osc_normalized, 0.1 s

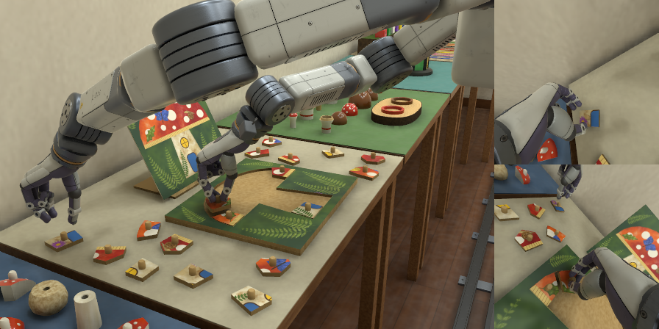R 525 166 44, 1 0 -100, 94 34 1, 4, tips 15 35 124, 23 55 126, 6 52 126, -10 41 61, -22 40 56. L 702 406 58, 0 0 -100, -97 -24 0, 33, tips 15 -23 125, 23 -71 125, 6 -71 126, -10 -40 66, -22 -39 60. Base. Camera -39 885 483, 52 -76 -38, -83 -56 -2

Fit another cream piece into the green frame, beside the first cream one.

[0.003, -0.009, 0.000, 0.000, 0.000, 0.000, 1.00, 0.000, 0.000, 0.000, 0.000, 0.000, 0.000, 0.000, 0.000, 0.000, 0.000, 0.000, 0.000, 0.000, 0.000, 0.000, 0.005, -0.012, 0.000, 0.000, 0.000, 0.000, 0.30, 0.000, 0.000, 0.000, 0.000, 0.000, 0.000, 0.000, 0.000, 0.000, 0.000, 0.000, 0.000, 0.000, 0.000, 0.000, 0.000, 0.000, 0.000]
